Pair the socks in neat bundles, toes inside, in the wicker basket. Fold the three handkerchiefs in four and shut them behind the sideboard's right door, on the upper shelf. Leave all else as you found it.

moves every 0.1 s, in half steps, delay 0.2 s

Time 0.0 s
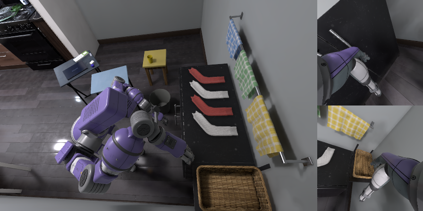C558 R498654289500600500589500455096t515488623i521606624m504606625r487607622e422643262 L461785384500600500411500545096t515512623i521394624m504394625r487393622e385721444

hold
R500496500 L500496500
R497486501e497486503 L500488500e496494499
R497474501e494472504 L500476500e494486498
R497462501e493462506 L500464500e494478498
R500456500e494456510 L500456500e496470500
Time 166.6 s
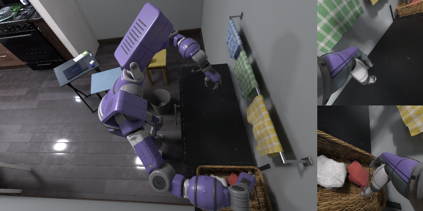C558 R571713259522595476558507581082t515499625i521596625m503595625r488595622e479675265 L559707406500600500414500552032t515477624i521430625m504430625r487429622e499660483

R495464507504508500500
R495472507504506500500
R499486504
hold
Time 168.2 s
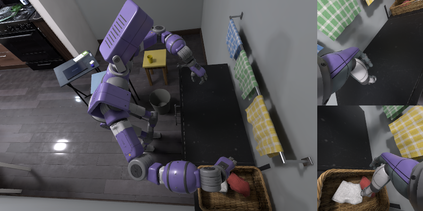C558 R543703278520596479564504577082t515499625i521596625m503595625r488595622e451673281 L533707423500600500414500552032t515477624i521430625m504430625r487429622e473660500

B449530500
B456527500
B463523500
B472517500
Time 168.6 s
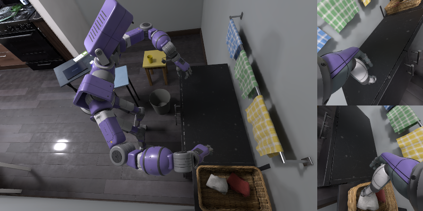C558 R521703292520596479564503577082t515499625i521596625m503595625r488595622e430673295 L511707437500600500414500551032t515477624i521430625m504430625r487429622e451660514

B482511500
B493504500
hold
hold
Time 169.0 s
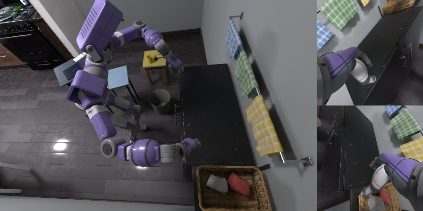C558 R512703298520596479564504577082t515499625i521596625m503595625r488595622e421673301 L502707443500600500414500551032t515477624i521430625m504430625r487429622e443660520

hold
hold
hold
hold
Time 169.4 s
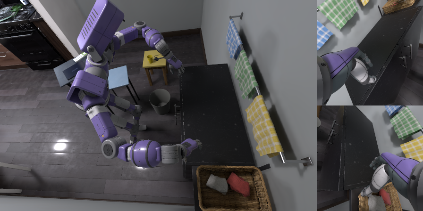C558 R513703298520596479564504577082t515499625i521596625m503595625r488595622e421673300 L503707442500600500414500551032t515477624i521430625m504430625r487429622e443660519

hold
Re497494497
Re495484492
Ri500499500m501499500e494480489
R495500502503504499500t500505500i500493500m501493500r500494500
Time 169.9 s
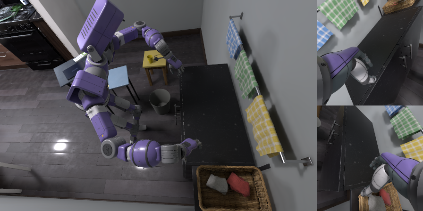C558 R513703298520596479564504577082t515499625i521596625m503595625r488595622e421671300 L503707442500600500414500551032t515477624i521430625m504430625r487429622e443660520

R486500509505510498500t500511500i500488500m500488500r500488500
R477502515509518499500t500511500i500488500m500488500r500488500
R471502521511524498500t500510500i500489500m500489500r500488500
R466502526512526496500t500509500i500495500m500495500r500495500
